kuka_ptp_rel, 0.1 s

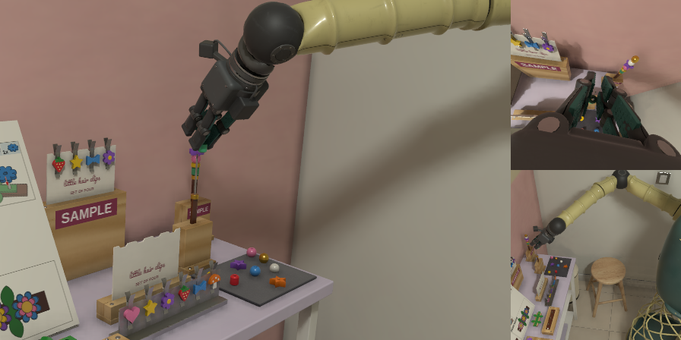R joints 103 6 75 87 62 64 80, 866 246 243, 65 15 -74, 22 -97 0, 14. Torso joints 638. Camera -65 674 435, 84 -49 -24, -48 -87 8

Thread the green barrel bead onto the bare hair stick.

PTP_REL {A1 -0.08, A2 -0.07, A3 -0.01, A4 -0.58, A5 0.16, A6 -0.25, A7 -0.47}
GRIP(8.0)
